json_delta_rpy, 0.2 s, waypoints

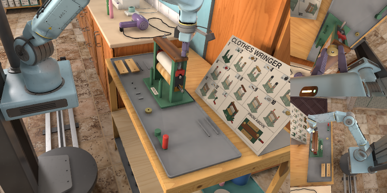R 600 -233 252, -1 0 -100, -68 -73 0, 28. Base. Camera 176 -967 644, 28 76 -58, 94 -34 1

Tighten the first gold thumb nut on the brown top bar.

{"arm": {"position": {"x": -1.6, "y": 2.2, "z": 0.0}, "rotation": {"roll": 0.0, "pitch": 0.0, "yaw": -10.9}, "grip": 0.25}, "base": {"forward": 0.0, "left": 0.2, "turn_left": 0.0}}
